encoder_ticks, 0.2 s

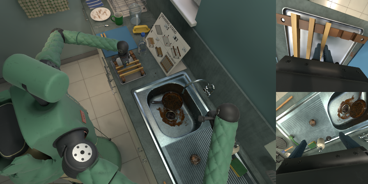R joints 66 63 -47 113 88 -114 67, 683 -411 1220, 0 0 -100, 36 93 0, 110. L joints 31 65 -43 124 67 -94 43, 589 367 929, 0 0 -100, 10 100 0, 11. Torso joints 770. Base. Camera 215 -485 2140, 25 42 -87, 86 -50 0
2796,2764,1518,3334,3048,755,2806,110,2404,2782,1556,3459,2806,975,2538,11,770,0,0,2048

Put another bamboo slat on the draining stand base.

2796,2763,1518,3334,3049,755,2806,110,2403,2782,1555,3459,2805,975,2538,26,770,0,0,2048
